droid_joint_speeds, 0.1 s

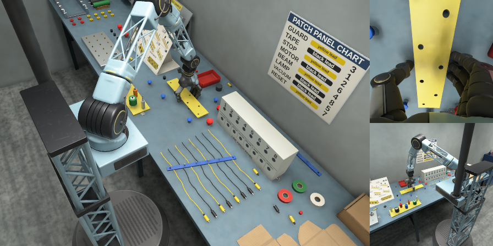R joints -36 56 -14 100 27 27 6, 665 281 24, 0 0 -100, 100 -5 0, 87, tips 0 -56 176, 30 53 178, 0 54 178, -30 54 178. Torso joints 673. Base. Camera -128 -698 1228, 41 51 -76, 82 -57 6

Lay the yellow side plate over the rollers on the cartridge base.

[0.00, 0.00, 0.00, 0.00, 0.00, 0.00, 0.00, 0.46, 0.000, 0.012, 0.000, 0.000, -0.012, 0.000, 0.000, -0.010, 0.000, 0.000, -0.012, 0.000, 0.000, 0.000, 0.000, 0.00]
